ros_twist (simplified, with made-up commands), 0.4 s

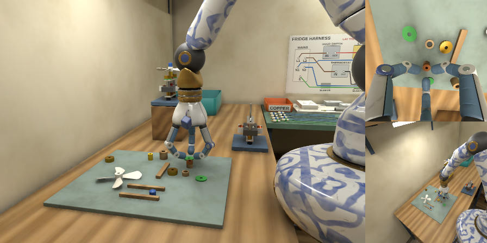R 444 -48 36, 0 0 -100, 97 -25 1, 24, tips 0 -20 132, 17 10 133, -17 10 132. Base. Camera 211 558 290, 37 -90 -24, -92 -38 -1

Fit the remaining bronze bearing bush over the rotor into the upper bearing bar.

twist: {linear: {x: 0.000, y: 0.006, z: -0.035}, angular: {x: 0.00, y: 0.00, z: 0.00}}
gripper: {position: 0.024}
thumb: {thumb_x: 0.000, thumb_y: 0.000, thumb_z: 0.000}
index: {index_x: 0.000, index_y: 0.000, index_z: 0.000}
middle: {middle_x: 0.000, middle_y: 0.000, middle_z: 0.000}
cmd_vel: {linear: {x: 0.000, y: 0.000}, angular: {z: 0.000}}
